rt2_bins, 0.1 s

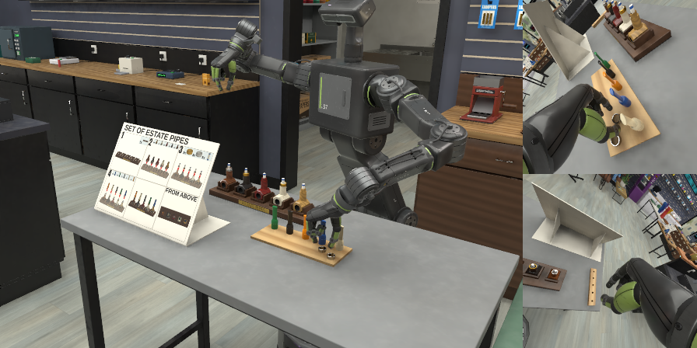R 382 -276 353, 0 0 -100, 100 0 0, 6, tips 15 32 124, 15 62 125, 7 44 74, -10 40 66, -21 39 59. L 462 383 38, 0 0 -100, -34 94 0, 19, tips 15 -23 125, 15 -71 126, 6 -44 74, -10 -40 66, -21 -39 59. Base. Camera 1250 1250 642, -53 -78 -34, -83 56 1

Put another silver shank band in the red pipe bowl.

0 128 128 128 128 128 128 240 128 128 128 128 128 128 128 128 128 128 128 128 128 128 128 128 128 125 128 128 128 204 128 128 128 128 128 128 128 128 128 128 128 128 128 128 128 128 128 128
